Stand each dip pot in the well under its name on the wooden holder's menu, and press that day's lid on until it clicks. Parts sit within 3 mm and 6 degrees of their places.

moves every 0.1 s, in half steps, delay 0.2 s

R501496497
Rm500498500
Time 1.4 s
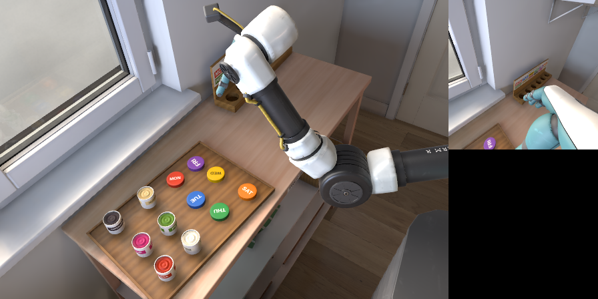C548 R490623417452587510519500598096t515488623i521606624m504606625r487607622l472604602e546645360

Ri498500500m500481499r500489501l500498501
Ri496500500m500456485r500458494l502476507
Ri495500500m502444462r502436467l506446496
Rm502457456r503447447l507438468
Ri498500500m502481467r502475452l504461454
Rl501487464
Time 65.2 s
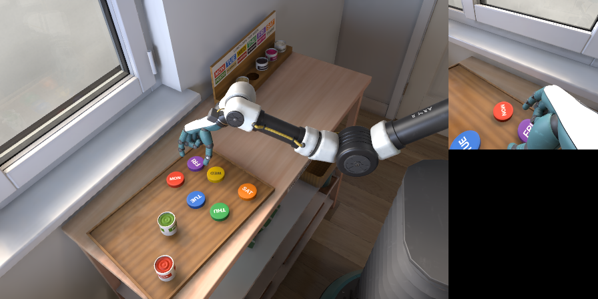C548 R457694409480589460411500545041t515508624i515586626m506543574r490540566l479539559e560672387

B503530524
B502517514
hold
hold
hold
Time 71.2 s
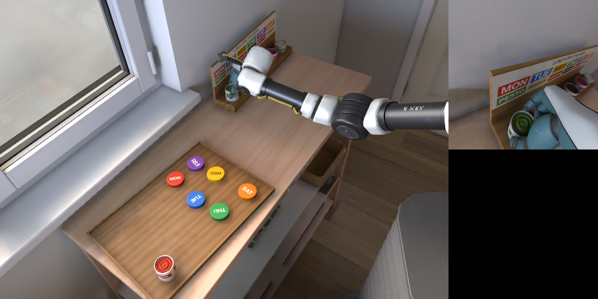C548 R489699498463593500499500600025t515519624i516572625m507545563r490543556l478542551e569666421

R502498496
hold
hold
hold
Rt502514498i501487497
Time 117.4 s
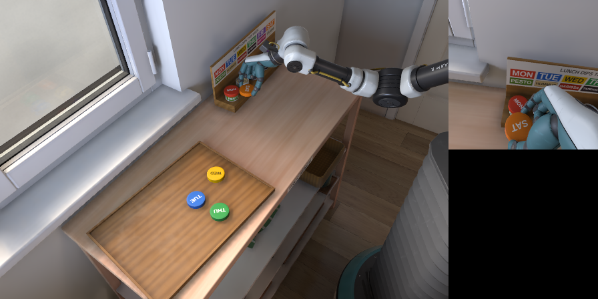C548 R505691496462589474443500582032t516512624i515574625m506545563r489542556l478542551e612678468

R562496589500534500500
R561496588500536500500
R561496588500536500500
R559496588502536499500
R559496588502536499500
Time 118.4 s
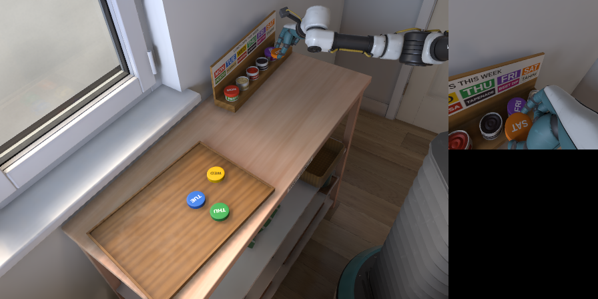C548 R537691546454589502506500600032t515512624i515574625m506545563r489542556l478542551e633661490

R537498551500522500500
R521496525500512500500
hold
R502496499
R501496497
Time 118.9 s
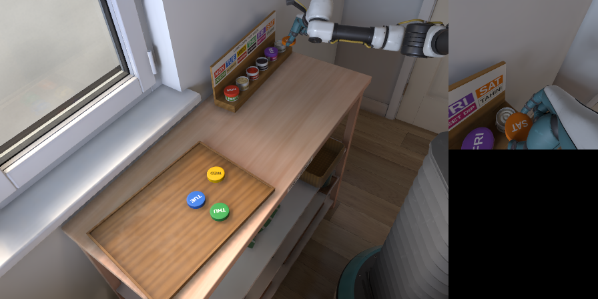C548 R546691561456589511525500597032t515512624i515574625m506545563r489542556l478542551e633659491

R499496498
R486498512
R472504524
R466510525
R470512521502502499500
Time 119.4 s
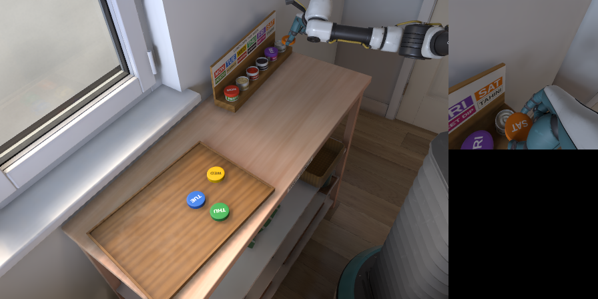C548 R545691563456589512525500597032t515512624i515574625m506545563r489542556l478542551e629660490

R482512510
R494512501
R502512499
R504512498
R504506498
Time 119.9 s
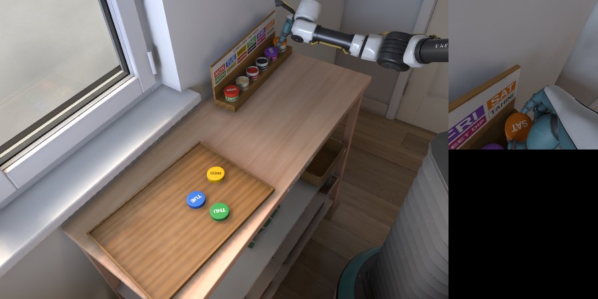C548 R538695568456589512526500597032t515512624i515574625m506545563r489542556l478542551e614662483

hold
hold
Rt501510499i501490498
R503494496t500503500i500496500
R503492496t500499500i500501500
R504490498t500497500i500503500
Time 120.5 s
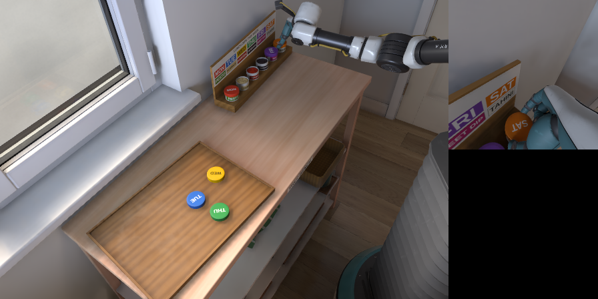C548 R538697568456589512526500597032t515512624i515574625m506545563r489542556l478542551e614662483

R504480498t500495500i500505500
R502472495t500493500i501511500m500499505r500500503l501499504
R496474475t499497500i500509500m500500506r500499504l500499503
R492484456t500501500i500505500m500500506r500498507l501498506
R489496451t500503500m500500506r500499504l500500503
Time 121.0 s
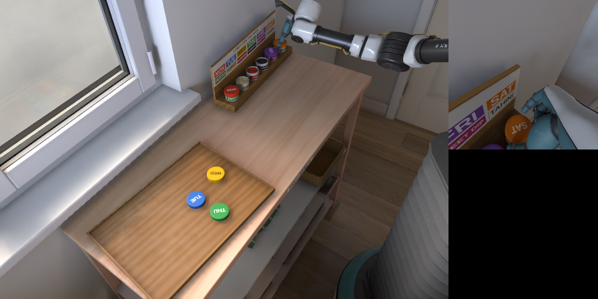C548 R538694567456589512526499596042t515506624i515582626m506544565r490542557l478541553e615662484

R491502457t500503500m500499505r500500504l500500503
R495508473r500500502l500500502
R499514489m500500502r500500502
R503520496r500500502
R503532494r500500502l501500501
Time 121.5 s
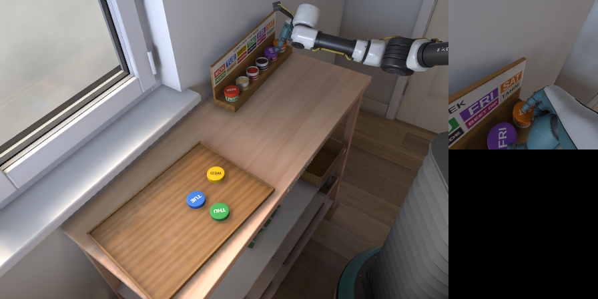C548 R536695558456589513526499596040t515509624i515585626m506543573r490541564l478540558e617666482

R503544494
R503552496i499499500r500499501
R501554497l500499501
R499552498489500497500
Rt497501500i497498500
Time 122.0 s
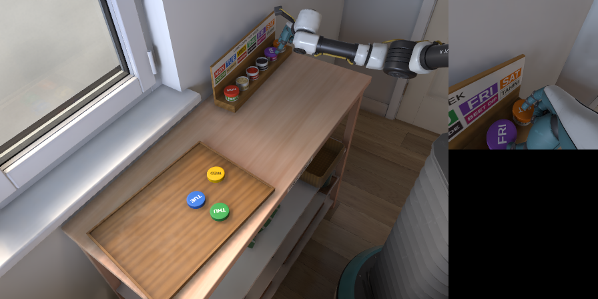C548 R536696557455588516526496596041t517508624i518586625m506544574r490540566l479540559e618667481

Rt496501500
R499546498t496497500i496502500l501500500
R497516499t495496500
R494486497489498497500i495503500
R479474470492488498500t499497500i495503500
R465468435496476500500t501500500i496502500
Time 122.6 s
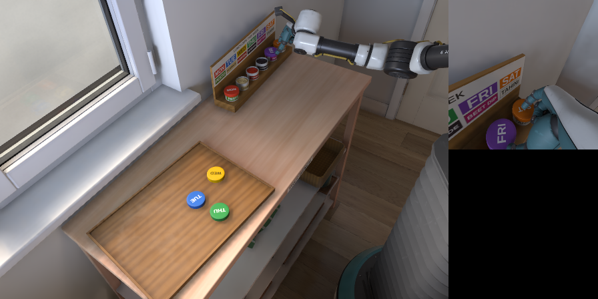C548 R536695557456589515526497597045t514505624i517587625m506544574r490540566l479539560e617666482

R456470406498468501500t502500500i501500500
R455480399498466501500t502501500
R453490400498466501500
R451496406500464500500i501500500
R450496407500464500500
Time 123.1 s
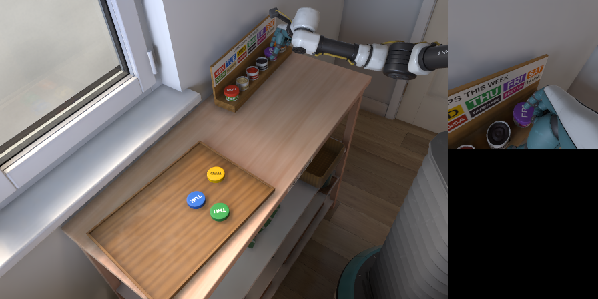C548 R527691540454589503505499600047t514505624i514589625m506544574r490540566l479539560e619669480

R449496405500464500500
R450496404500466500500
R450496404498466501500
R450496404498466501500
R451496406500466500500
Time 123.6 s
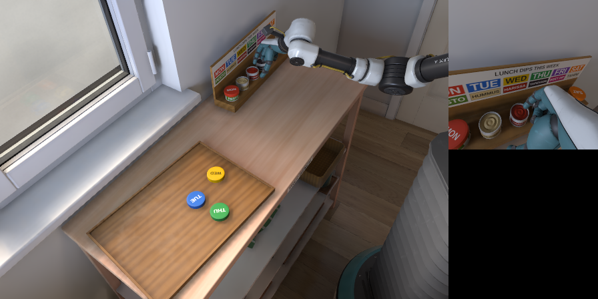C548 R511691512457589487470499595046t515505624i515589625m506544574r490540566l479539560e612677468

R455498404500466500500
R458496402500466500500
R461496398500466500500
R465496398500466500500
R469498396500466500500
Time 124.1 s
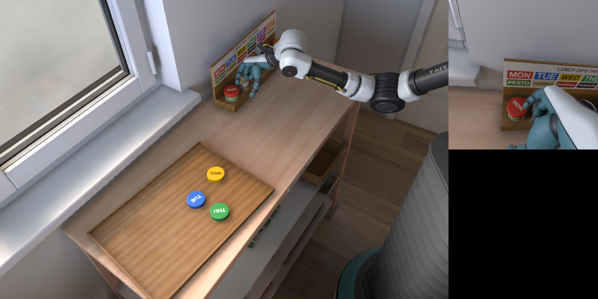C548 R500691488463589475444500583046t515505624i515589625m506544574r490540566l479539560e604680457

R475496395498466501500
R479496393498464501500
R483496393500464500500
R487498391500466500500
R490496389500466500500
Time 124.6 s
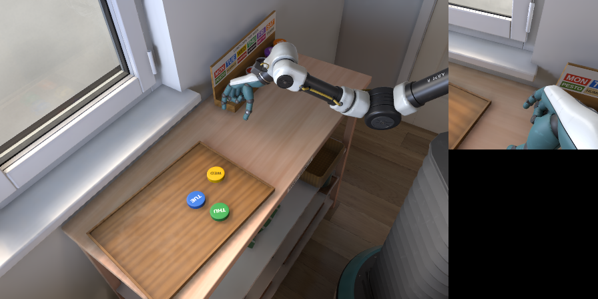C548 R492691460473589464420500560046t515505624i515589625m506544574r490540566l479539560e596681443

R496496391500466500500
R498498392500466500500
R497508390498466501500
R497516393498466501500
R498530394500466500500
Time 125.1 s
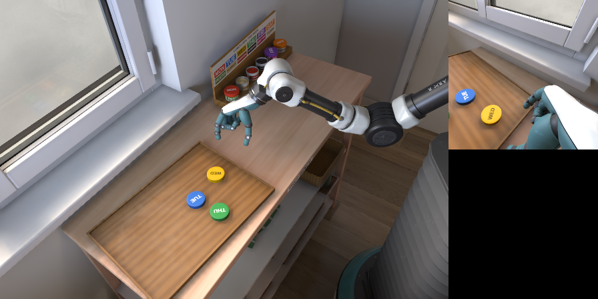C548 R490691430486589458405500532046t515505624i515589625m506544574r490540566l479539560e591681427

R498538403500470500500
R498540421500476500500
R499532444500482500500
R500516470
R501502490
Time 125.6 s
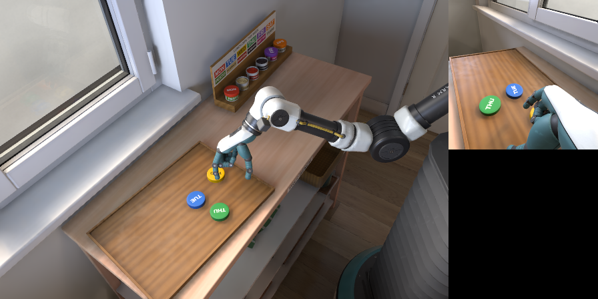C548 R489700404499589455400500504046t515505624i515589625m506544574r490540566l479539560e590680414

hold
hold
hold
hold
B503504500
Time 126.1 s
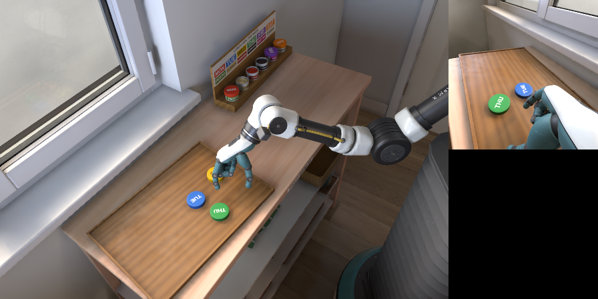C548 R489702401500589455400500500046t515505624i515589625m506544574r490540566l479539560e589679412

B510514500
B517525499
B522531499
B521530500
B513520500
hold
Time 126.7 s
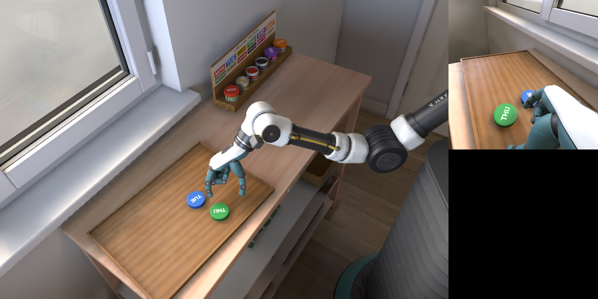C548 R482702392500589455400500500046t515505624i515589625m506544574r490540566l479539560e583679403

hold
hold
hold
hold
hold
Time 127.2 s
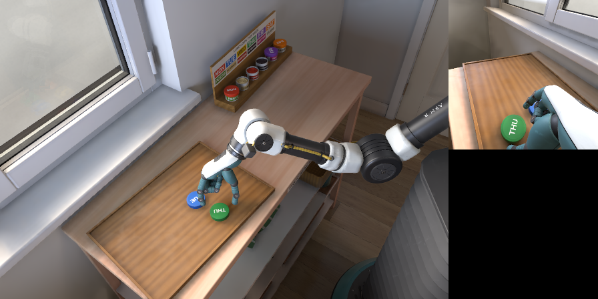C548 R480702388500589455400500500046t515505624i515589625m506544574r490540566l479539560e580680399

hold
hold
hold
hold
R501512490t500504500i500496500
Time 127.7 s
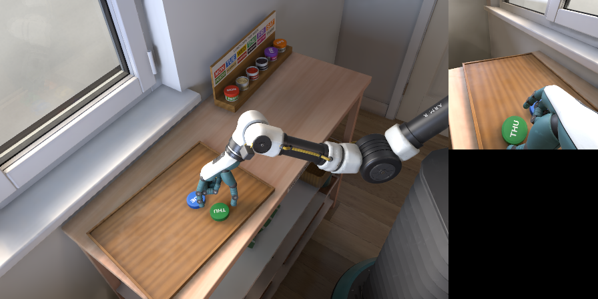C548 R479702387500589455400500500046t515505624i515589625m506544574r490540566l479539560e580680398

R502526483i500495500
R504528486i500497500
R503518494t500504500i500495500r500500499l500500499
R504508498t500501500i500500501r501500500l500501500
R504500498i500501500l500501500
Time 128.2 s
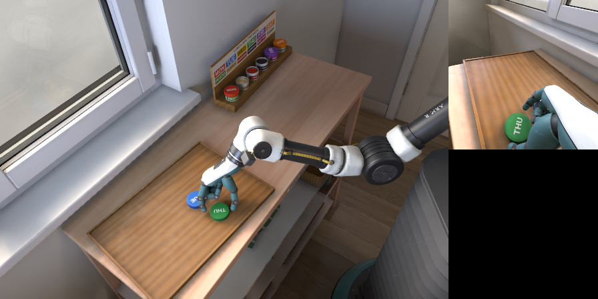C548 R479707385500589455400500500041t515508624i515585625m506544574r490540566l479539560e581680397

Rl500500501
Rt500499500
R501500497t499504500i500495500r499500500
hold
hold
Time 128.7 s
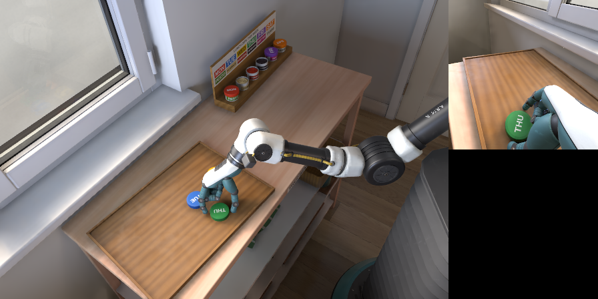C548 R479708385500589455400500500040t516510624i515585625m506544574r491540566l479539560e581681397

Rt500504500i500495500
Rt500504500i500495500
Ri500495500
Rt499504500i500495500
Rt499500500i500499500
Rt499505499i500495499r500500499l500500499
Rt500510499i501490499m500500497r500500497l501500497
Rt500514498i501487498
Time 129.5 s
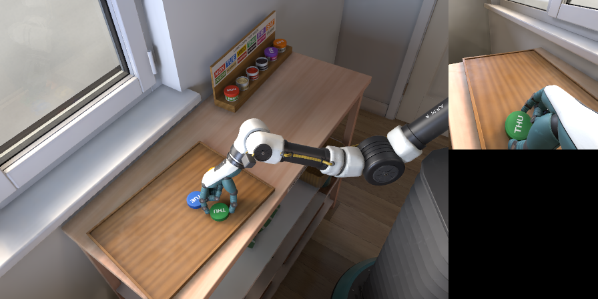C548 R479708385500589455400500500032t516513624i515578626m506544574r490540566l478539560e581681397

Rm500500497r500500497
R504498498t500514499i501486498m500500497r500500497l501501497
R504490498m500500497
R503478501m500500497r500500497
R501454511501504502500m500500497r500501497l500500498
R502438529501510502500
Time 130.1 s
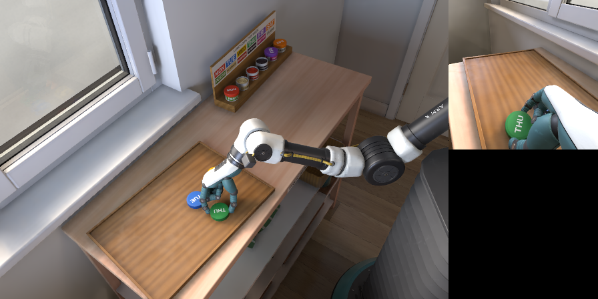C548 R479707385500589455400500500030t515515625i515576625m506544569r490540561l479540555e581681397

R505434559500518500500t501514498m500500497r500501497l500500498
R507442585500526500500
R508458598500532500500m500500497r500501498l500501498
R506472604500534500500
R505484606500536500500
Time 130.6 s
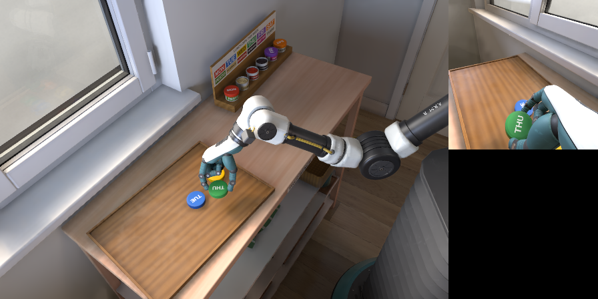C548 R480693400492589456401500516030t515515625i515576625m506544565r490541557l479540553e581681406

R507492605500536500500m500501499r500501499l500501499
R507494605500536500500
R507496605500534500500
R507498605500534500500
R507496605500536500500
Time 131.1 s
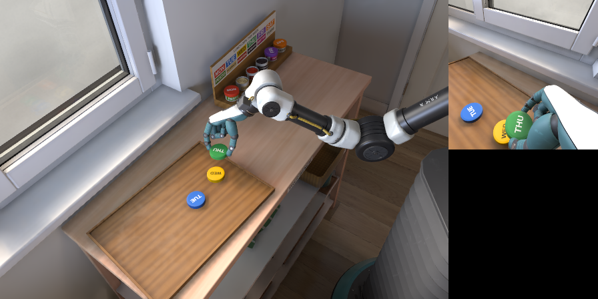C548 R480690427479589459411500545030t515515625i515576625m506545563r490542556l478542551e583682418

R510496606502536499500
R514496606503536501500
R518496604501536502500
R526496602500536500500
R532494601500536500500
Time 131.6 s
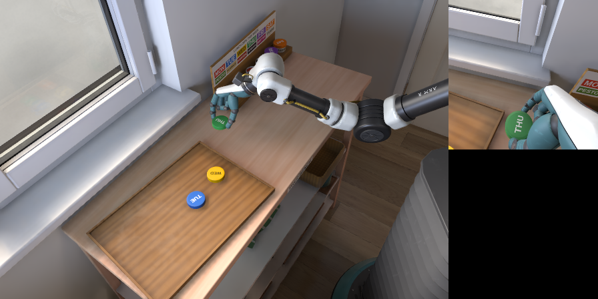C548 R482691459466589469433500574030t515515625i515576625m506545563r490542556l478542551e587679436

R537496598502536499500
R544496594502536499500
R552496592500536500500
R559496591501536502500
R561496587501534502500
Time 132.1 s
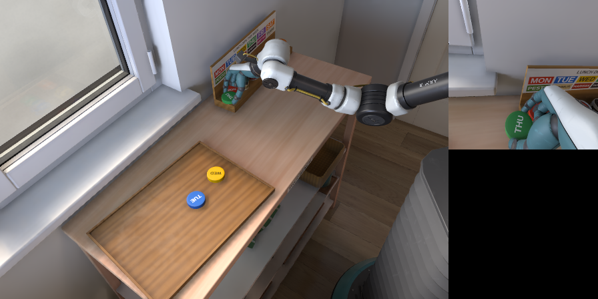C548 R490690485459589481458500591030t515515625i515576625m506545563r490542556l478542551e592677445

R565496583502534499500
R569496581502536499500
R570496578500536500500
R570496578500536500500
R573498581500536500500
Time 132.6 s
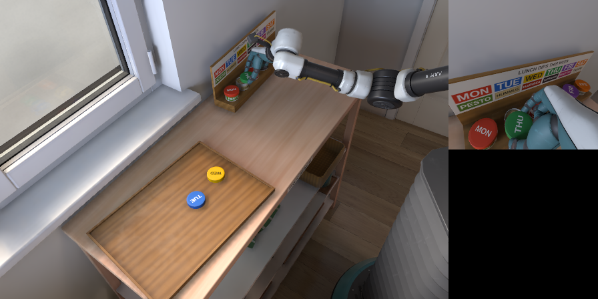C548 R507691509455589496490500599030t515515625i515576625m506545563r490542556l478542551e603674458

R569498576500534500500
R559498566500528500500
R543498545500522500500
R524498523
R507496505
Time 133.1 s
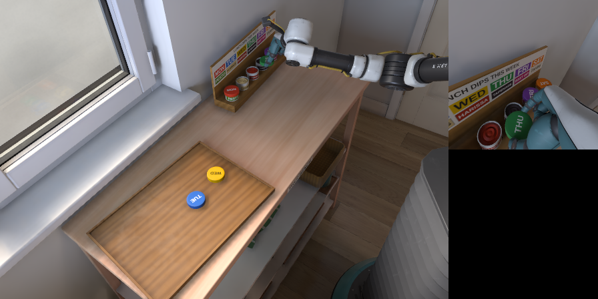C548 R525691532455589510522500597030t515515625i515576625m506545563r490542556l478542551e614667470

R501496497501500497500
hold
hold
R485500510
R470504521501500502500
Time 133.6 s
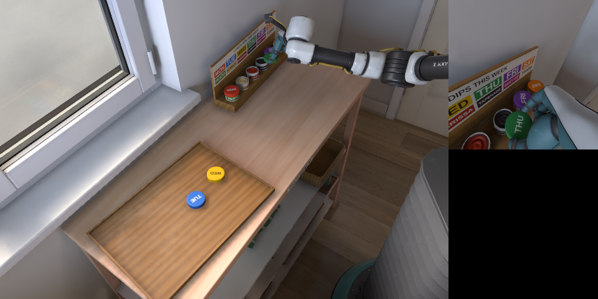C548 R527691534456589512526500597030t515515625i515576625m506545563r490542556l478542551e614667470

R464508522
R468510517
R481510508
R496512500
R503512501
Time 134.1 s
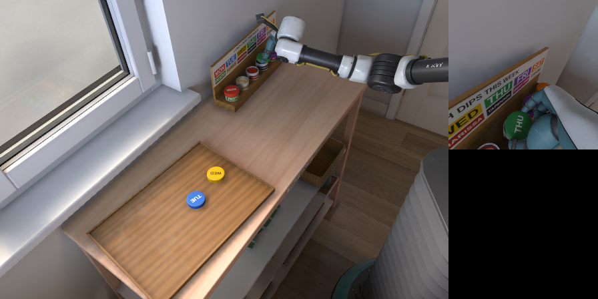C548 R520694539456589512525500597030t515515625i515576625m506545563r490542556l478542551e602667465

R504514498
R503506496
hold
hold
Rt501510499i501490499r500501500
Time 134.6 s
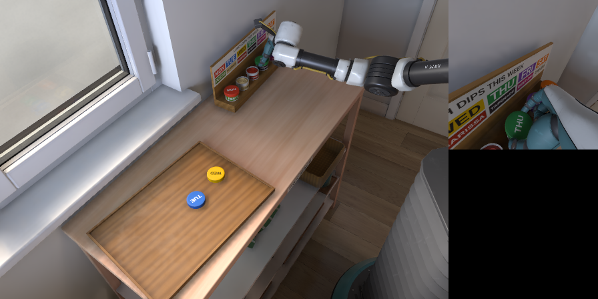C548 R519697540456589512526500597030t516515625i515576625m506545563r490542556l478542551e600667463

R502494499t500503500i500497500
R502492499t500499500i500501500r500499500
R501490497t500497500i500503500r500499500
R503480496t500495500i500505500
R502472495t499493500i500508500m500499505r500499504l500498504
R497474479t499496500i500505500m500499506l500499503
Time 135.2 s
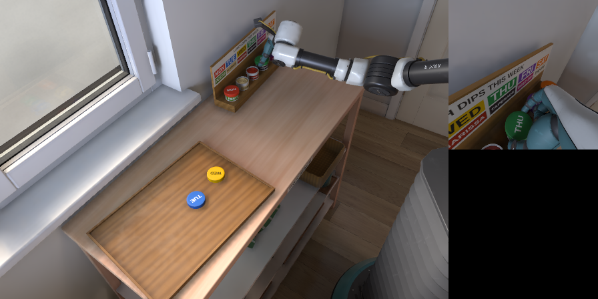C548 R519696540456589512526500597035t516512625i515580626m506545563r490542556l478542551e600667463

R491484462m500500506r500499507l501498506
R487494455m500500506l501500503
R489502458t500501500m500500506r500499503l500500503
R496508475r500500502l500500502
R500514491r500500502
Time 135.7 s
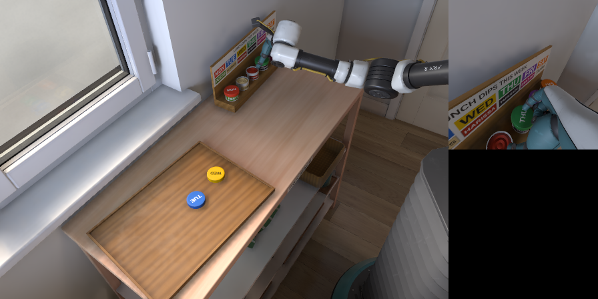C548 R516693531456589512526500597041t515508625i515585626m506544572r491540563l479540557e600670461

R504520498r499500502l501499502
R504530495
R503542496
R501550497r500500501
R501552497
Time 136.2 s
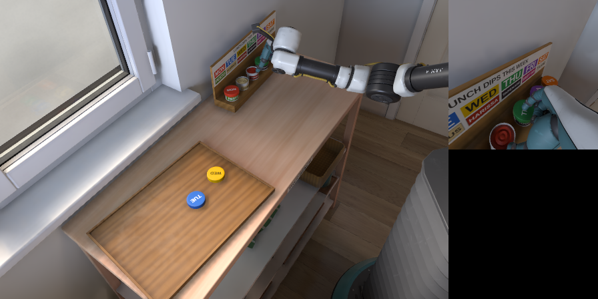C548 R516695530455588515526497597040t515509625i517585625m506544574r490540565l479539559e601671460

hold
hold
Ri495500500
R496542497t500496499i496505500
R497514499485500497500i495506500
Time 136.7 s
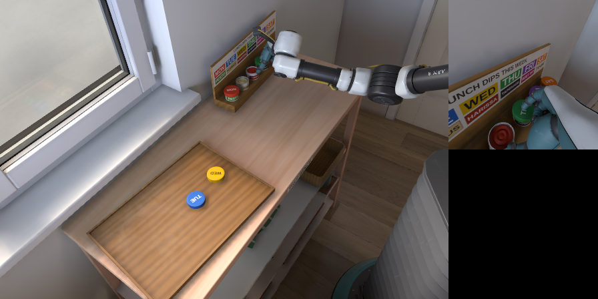C548 R517696530455587518526494596040t515509625i518584625m506544574r490540566l479539559e601672459

R495486496485498497500t500496500i495506501
R483472468490490499500i494505500
R473468433496480500500
R468472404497474499500i501499500
R466480396498470501500i503498500
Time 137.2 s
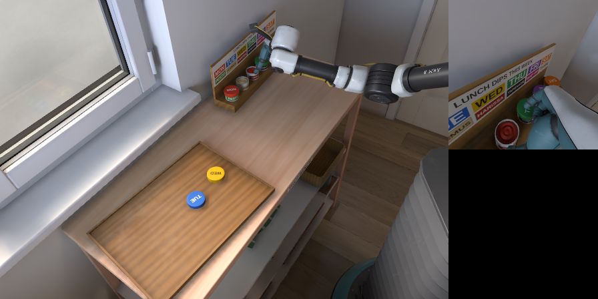C548 R514693526456589511521499598048t515504624i512591626m506544574r490540566l479539559e600671460

R464490397498470501500
R462496400498470501500
R460496401500470500500
R463496402500470500500
R461496398500470500500
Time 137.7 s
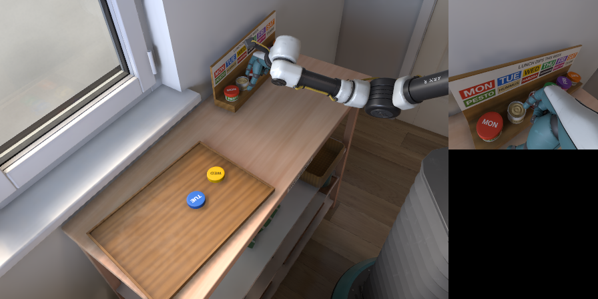C548 R503690496455589497492499600047t515504625i515589625m506544574r490540566l479539559e598679449

R462496400500470500500
R462496400498470501500
R462498400498470501500
R461496398500470500500
R462496400500472500500
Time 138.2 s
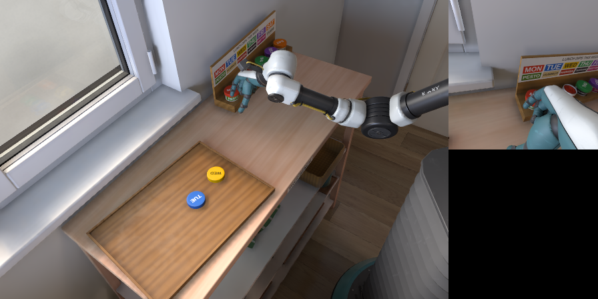C548 R493690471457589485467500594047t515504625i515589625m506544574r490540566l479539559e593683437

R461496398500472500500
R462498400500470500500
R462498400500470500500
R462496400499470503500
R462496400499470503500
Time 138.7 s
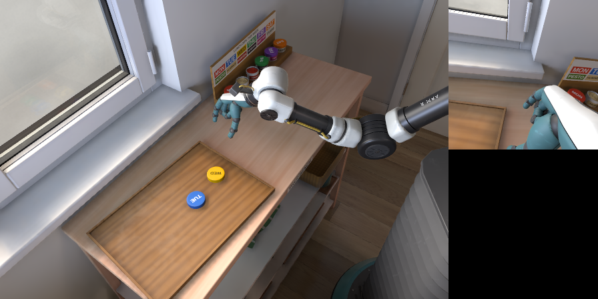C548 R482691444463589474442500582047t515504625i515589625m506544574r490540566l479539559e585683420

R462498400500472500500
R462506400500472500500
R463516402500472500500
R465530405500472500500
R466538412500474500500
